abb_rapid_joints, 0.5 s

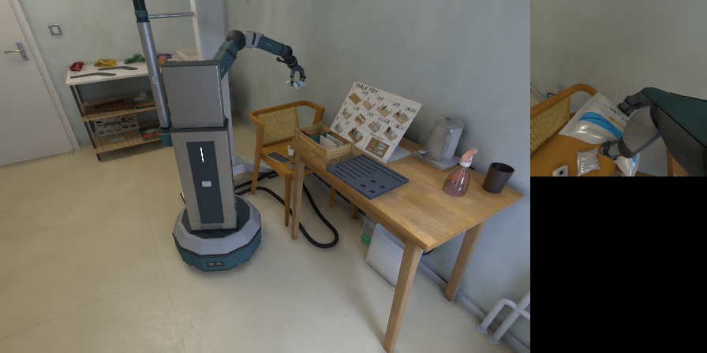R joints 55 37 75 31 6, 477 -552 926, 5 3 -100, 51 -86 0, 53, tips 15 11 125, 24 79 126, 6 78 126. Torso joints 499. Base. Camera -1419 -254 1475, 83 -4 -56, -5 -100 -2
MoveAbsJ [54.5,36.7,75.4,30.8,6.1], vmax, fine, tool0;
g_MoveTo 52.6;
Set_thumb [15.0,10.7,124.7];
Set_index [23.5,78.7,125.8];
Set_middle [6.4,77.9,125.7];
Set_torso [498.9];
Set_base [0.0,0.0,0.0];

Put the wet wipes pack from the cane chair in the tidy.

MoveAbsJ [54.5,36.6,75.5,30.8,6.1], vmax, fine, tool0;
g_MoveTo 36.1;
Set_thumb [15.3,16.7,124.0];
Set_index [23.4,76.0,125.5];
Set_middle [5.9,74.5,124.6];
Set_base [-137.2,-5.6,4.9];
